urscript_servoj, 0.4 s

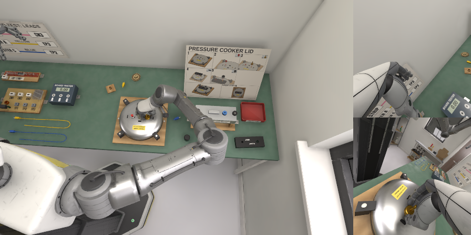R joints 59 60 -82 95 -61 55 94, 487 -165 71, 0 0 -100, -39 92 0, 24, tips 15 30 134, 26 69 135, 7 70 136, -11 47 60. L joints 12 80 13 134 73 -88 45, 505 436 359, 0 0 -100, -100 0 0, 104, tips 9 10 133, 25 -112 135, 7 -113 135, -11 -113 131. Torso joints 761. Base. Camera 149 -454 1084, 35 13 -93, 33 -95 -1
servoj([1.0253, 1.0488, -1.4350, 1.6496, -1.0599, 0.9576, 1.6392]) # right
rq_move(197) # right
set_thumb([0.015, 0.030, 0.134]) # right
set_index([0.026, 0.069, 0.135]) # right
set_middle([0.007, 0.070, 0.136]) # right
set_ring([-0.011, 0.047, 0.060]) # right
servoj([0.2022, 1.4027, 0.2194, 2.3448, 1.2724, -1.5288, 0.7789]) # left
rq_move(0) # left
set_thumb([0.009, 0.010, 0.133]) # left
set_index([0.025, -0.112, 0.135]) # left
set_middle([0.007, -0.113, 0.135]) # left
set_ring([-0.011, -0.113, 0.131]) # left
set_torso([0.761])
set_base([0.000, 0.000, 0.0000])

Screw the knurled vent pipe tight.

servoj([1.1335, 0.8761, -1.4814, 1.4733, -1.0944, 1.3835, 1.1241]) # right
rq_move(173) # right
set_thumb([0.014, 0.025, 0.134]) # right
set_index([0.026, 0.074, 0.135]) # right
set_middle([0.007, 0.076, 0.135]) # right
set_ring([-0.011, 0.046, 0.066]) # right
set_base([0.000, 0.000, 0.0001])
